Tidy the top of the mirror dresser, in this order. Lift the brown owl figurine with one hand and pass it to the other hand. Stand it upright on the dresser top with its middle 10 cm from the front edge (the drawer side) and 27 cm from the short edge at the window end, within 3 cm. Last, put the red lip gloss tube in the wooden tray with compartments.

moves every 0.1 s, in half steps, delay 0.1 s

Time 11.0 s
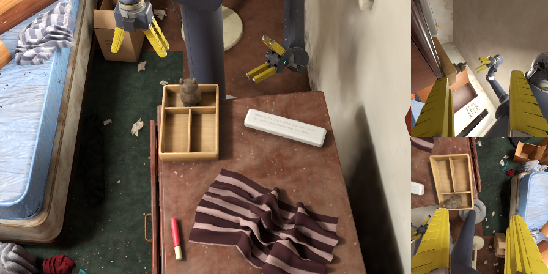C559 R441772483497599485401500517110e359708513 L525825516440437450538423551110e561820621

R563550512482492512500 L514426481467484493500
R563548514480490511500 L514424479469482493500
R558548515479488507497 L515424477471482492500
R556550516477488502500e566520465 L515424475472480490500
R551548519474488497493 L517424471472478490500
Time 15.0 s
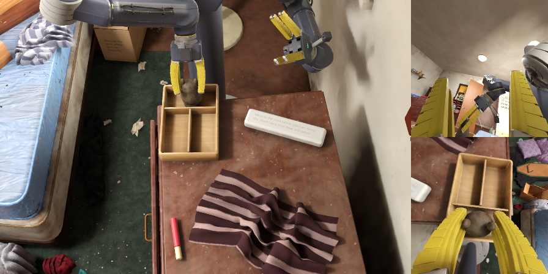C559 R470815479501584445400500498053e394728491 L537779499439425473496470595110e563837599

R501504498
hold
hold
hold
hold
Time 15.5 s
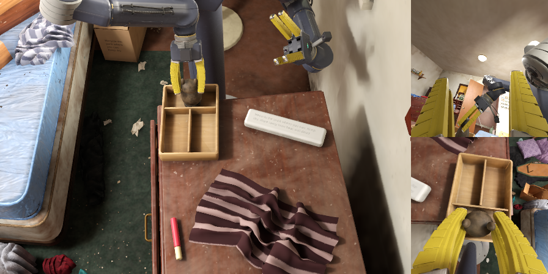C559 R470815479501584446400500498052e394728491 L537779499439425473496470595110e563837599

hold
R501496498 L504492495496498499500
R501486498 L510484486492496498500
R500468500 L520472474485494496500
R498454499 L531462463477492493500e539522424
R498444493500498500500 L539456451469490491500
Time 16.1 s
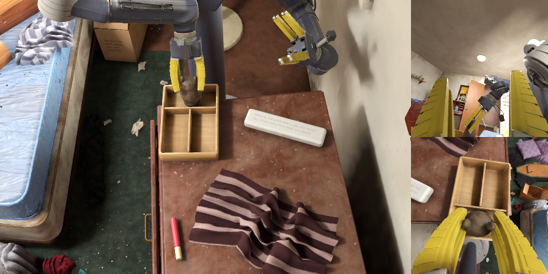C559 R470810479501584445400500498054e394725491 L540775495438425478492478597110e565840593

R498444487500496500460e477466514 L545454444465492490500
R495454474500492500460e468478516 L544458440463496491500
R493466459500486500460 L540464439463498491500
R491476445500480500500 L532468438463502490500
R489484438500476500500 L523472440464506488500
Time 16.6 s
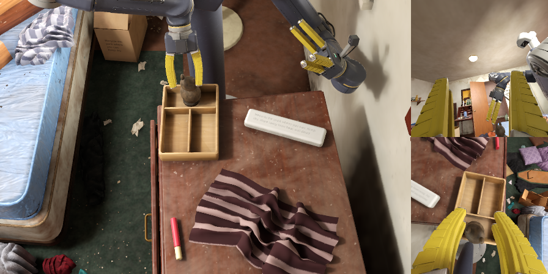C559 R469798472505584446401500490056e387717495 L552764480431428500487513598110e579845560

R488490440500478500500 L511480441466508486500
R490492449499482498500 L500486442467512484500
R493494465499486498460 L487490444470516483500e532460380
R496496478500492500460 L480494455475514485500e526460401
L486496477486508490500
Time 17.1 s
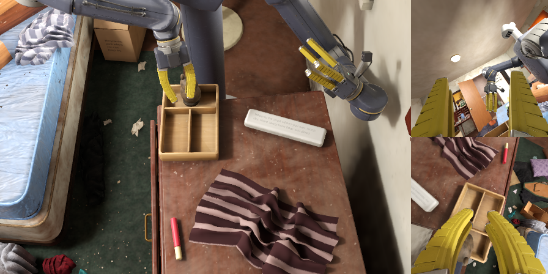C559 R466796460514584448403500474027e376719499 L553759465424441527500541591110e589838524

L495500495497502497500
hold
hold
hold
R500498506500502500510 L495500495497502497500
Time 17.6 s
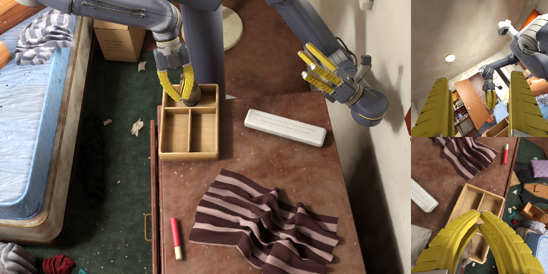C559 R466795458515584448404500473000e376719499 L551759462423446533505546588110e590835517

R502496513500506500521 L489500487493506494500
R506494523500512500500 L479500477488510490500
R509492534500518500540 L467502472485514485500
R509490542500524500540 L452504465483518480500
R511488549500526500540 L442506463480522476500
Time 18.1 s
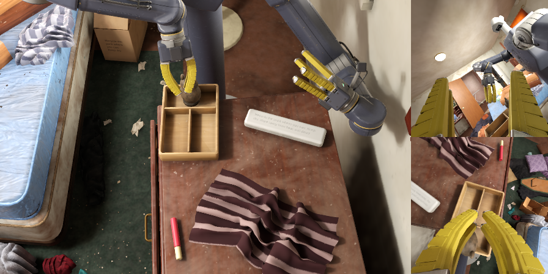C559 R468794465509584446401500483014e379716498 L545760457422457545517554583110e592830507

R511488549500526500540 L436510463481522474500
R513490549500526500540 L429512465482522474500
R512498547500528500530 L426514468485522473500
R511504543499528502524 L424516468483522472500
R509510540501526502500 L421518471484520470500
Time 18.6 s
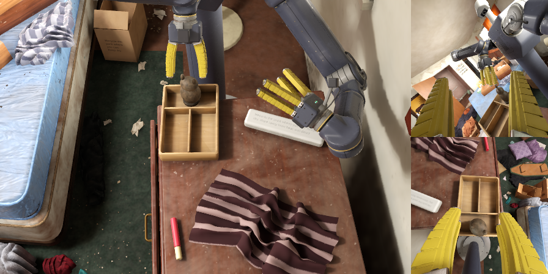C559 R470792478495584445400501509082e393710496 L526763447427484567548558566110e591814483

R508516538502526501507e550510485 L418518474485518471500
R508520536500528500500 L415522476485518471500
R509522534500526500505 L415524478486518469500
R508520531500524500500 L417528485487516467500
R504516528500520500500 L418532489487512467500
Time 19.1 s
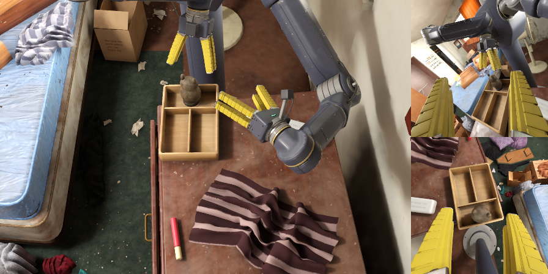C559 R473796488482584448406500533099e408711493 L504768440442512580574548546110e580800462

R505510520500514500500 L422538496487508467500
R503506511502508501500 L428542504485506466500
R503504505502504501500 L434548512485504465500
R501502502 L439554516485502465495e456498481
L443556517487502467500
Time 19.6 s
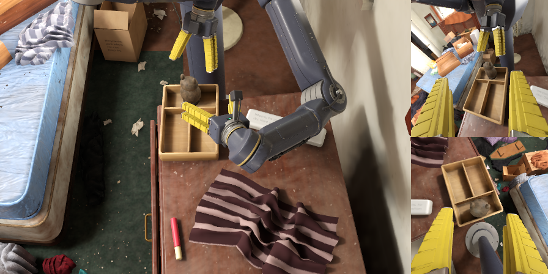C559 R474799492477584451409500543099e414713492 L485780441457539581590526535110e567791450

L445558518488504468493
L451552517490506468500
L461544514493506473500e466478480
L473530507494504484497e477478485
L484518504496502491500
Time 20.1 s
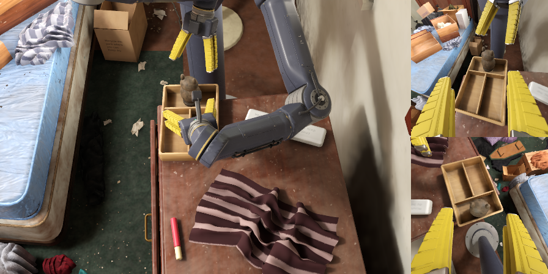C559 R474798492477584451409500542099e415713492 L472794445475555579596503529101e555789445

L491510502497502495500
hold
hold
L500500500
hold
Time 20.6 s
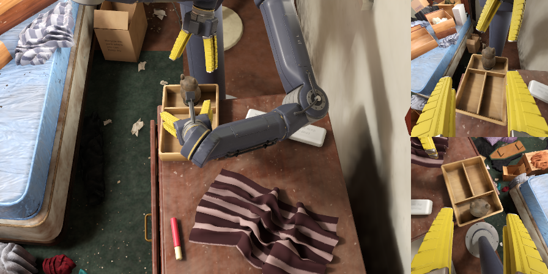C559 R474798492477584451409500542099e414713492 L470796446477557579596500528100e553787443

hold
R497508495
R495518490500498500494
R491532481
R488542476500496500488e484534491
R487548473
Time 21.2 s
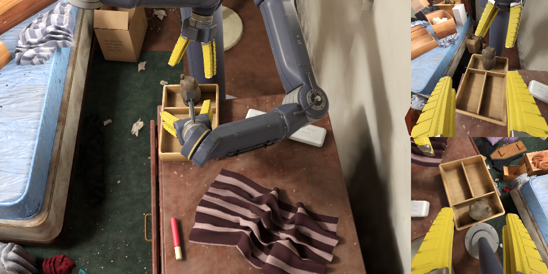C559 R473802489477584451409500542098e413715491 L470796446477557579596500528100e553787444

R485548471498496499494
R488540476
R492530483500498500500
R495520490
R498510493
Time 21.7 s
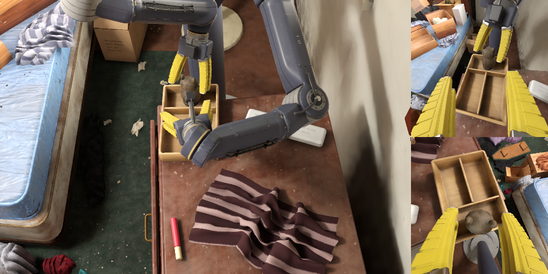C559 R469814482478584450408500539084e410724489 L470796446477557579596500528100e553787444

R499504498
hold
R500500500501500498460
R500500500501500498460
R500500500500500500460
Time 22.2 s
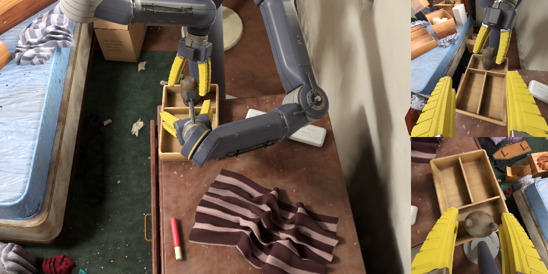C559 R469815482479584450408500539084e409725489 L470796446477557579596500528100e553787444

hold
R500500500500500500460
R500500500500500500460
R500500500500500500490
R498502499500500500490
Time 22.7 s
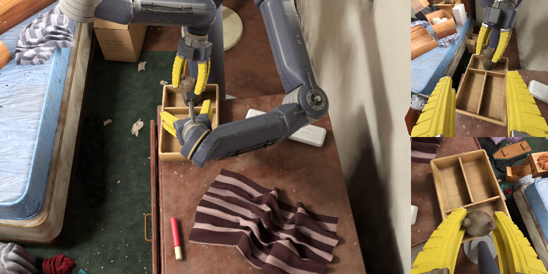C559 R469815482479584450408500539053e409725489 L470795446477557579596500528100e553787444

R499504498500500500490
R499504498500500500490
R501502498500500500490
hold
hold
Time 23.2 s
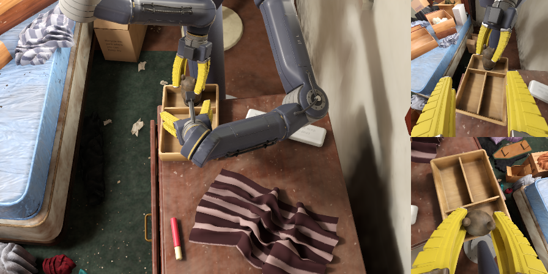C559 R469815482479584450408500539051e409724489 L470796446477557579596500528100e553787444

R498504499
hold
hold
R500492500
R501478498
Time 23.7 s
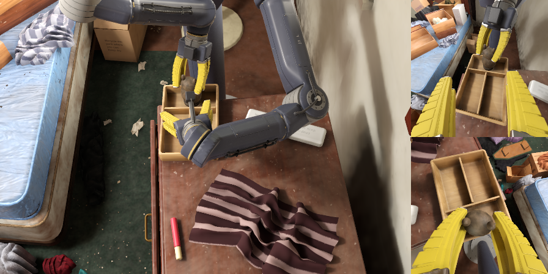C559 R469815482479584450408500539051e409724489 L470796446477557579596500528100e553787444

R499456496500498500500e487472509 L500502500
R500440494500494500500e480462513
R496440484500486500500e468458516
R496446470499476502500e457462519
R494462457500466500500
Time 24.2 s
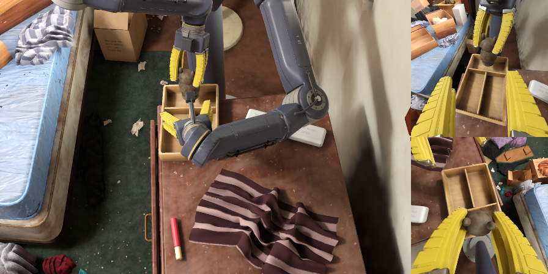C559 R469802479483584448405500531051e404716492 L470796446477557579596500528100e553788444

R495476446498456499500
R491486443498452499500
R492488441500452500500
R493488446501456498500
R494490455501462498500
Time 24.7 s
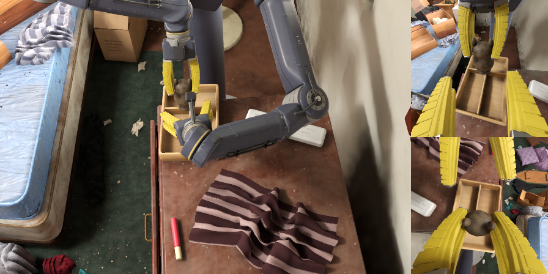C559 R467797466502584446400499495051e386714496 L470796446477557579596500528100e553788444

R496494470498472499500
R497496480498484499500
R498498491500492500500
hold
hold
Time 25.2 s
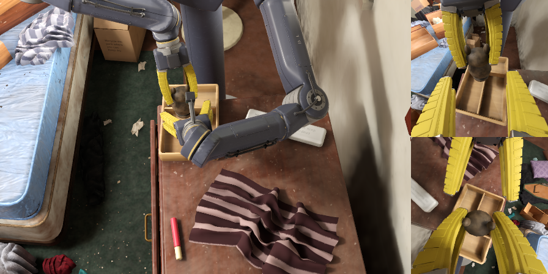C559 R466795458515584448404500472051e377716499 L470796446477557579596500528100e553788444

hold
L498504508
R500498500 L495512517500500500497
L493520531
L490528541
L489532547
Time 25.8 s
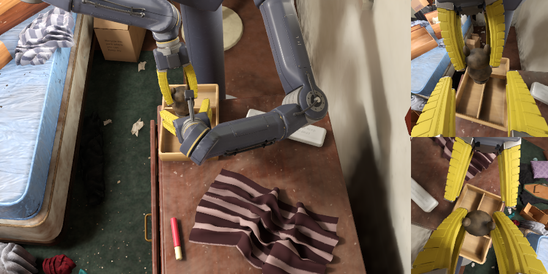C559 R466795458515584448404500472051e377716499 L469797448477557579596500528100e553791445

L487534546500500500491
L489528538
L494520529
L495512517
L497508512
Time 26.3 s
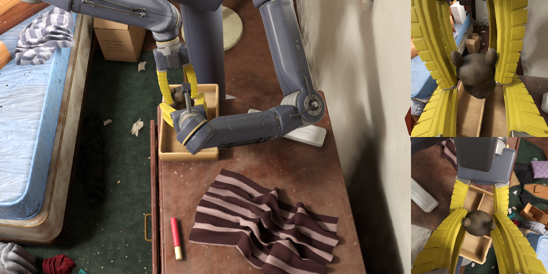C559 R466795458515584448404500472051e377716499 L466806460477558578596500528092e553800450

hold
hold
L500500500500500500460
L500500500500500500460
L500500500500500500460
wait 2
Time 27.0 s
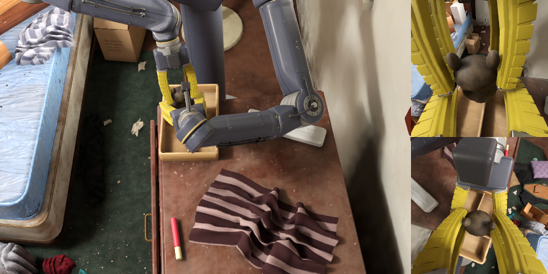C559 R466795458515584448404500472051e377716499 L466807462477558579596500528089e553802450

L500500500500500500460
L500500500500500500460
L500500500500500500460
L500498500500500500490
L501498498500498500490
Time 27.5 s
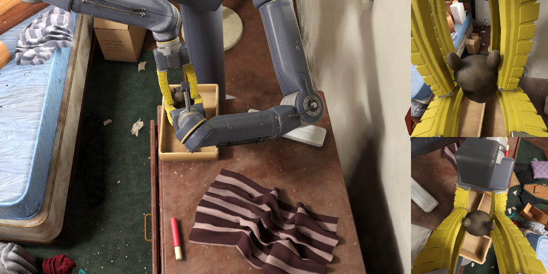C559 R466795458515584448404499472051e377716499 L466807462478558579596500528060e552802450

L501498498502498501490
Le499508504
hold
hold
hold
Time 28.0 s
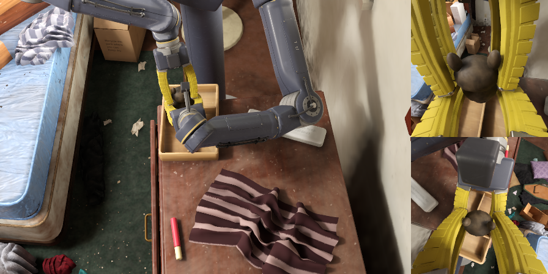C559 R466795458515584448404500472051e377716499 L466807462478557579596500528060e552802450

hold
R500502500501500498534
hold
R499502502500502500500
L502498501499500502500
hold
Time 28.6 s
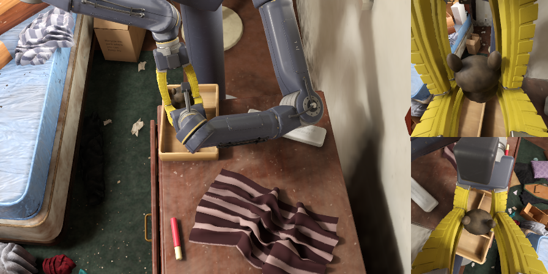C559 R466795458515584448404500472063e376717499 L466807461477557579596500528060e552802451

L500500500
hold
hold
R499494502
R498486508
R493470519
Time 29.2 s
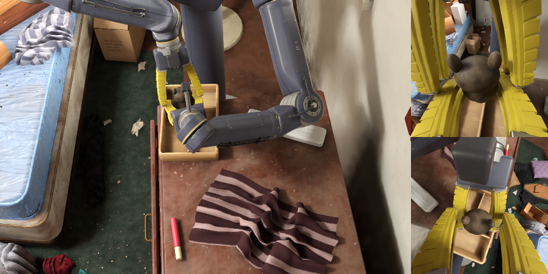C559 R466795458515584448404500472086e377716499 L466807462477557579596500528060e552802451

R487452530 L501500498
R474438534e468460532 L501502488500498500500
R457432535 L502504471500494500500
R434428533 L502506449500490500500
R416428530 L505510424500486500500
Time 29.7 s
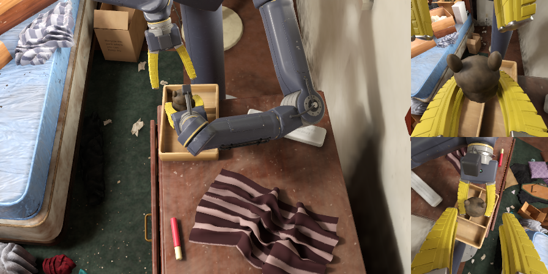C559 R462783465515584447404500472086e369707507 L466807460476557578596500529060e553802450

R404430524 L507512404500482500500
R396432522 L509516395500480500500e498474487
R403438520502500501500 L510516393498478499500e492476485
R416448518 L508518392498478499500e486472484
R438462511 L509526405498482499500e482476484
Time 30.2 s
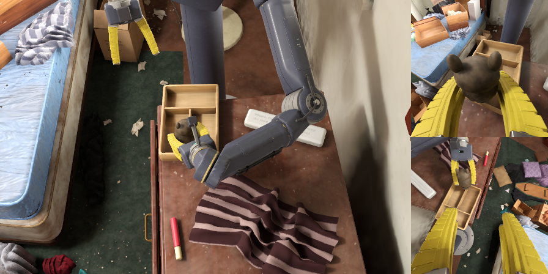C559 R435763473515584447404500472086e345698531 L468811433463556574589500545060e553795447

R463476506 L507538425498486499500
R480488503 L504548449498490499500
L502554471498494499500
L499550489
L499540498
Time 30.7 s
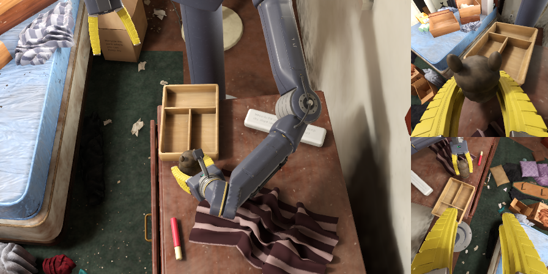C559 R426757475515584448404500472086e338697541 L470822415454556569583500555060e548792444

L500526500
L500516500
L500508500
hold
hold
